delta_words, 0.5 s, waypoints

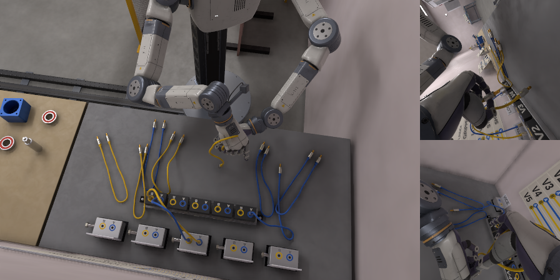R 79 983 388, 0 100 0, 59 0 -81, 66, tips 15 -8 124, 15 101 125, 6 43 74, -10 40 66, -21 39 60. L 29 1072 395, -46 31 -83, 87 0 -49, 0, tips 17 -35 105, 19 -55 108, 6 -44 64, -10 -41 57, -22 -41 51. Base. Camera 1184, -1 92 38, 100 1 0

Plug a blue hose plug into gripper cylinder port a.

R right 0t500500500i500500500m499500500r500500499l501500500 L right 0t503481488i504520485m500499499r500500500l500500500
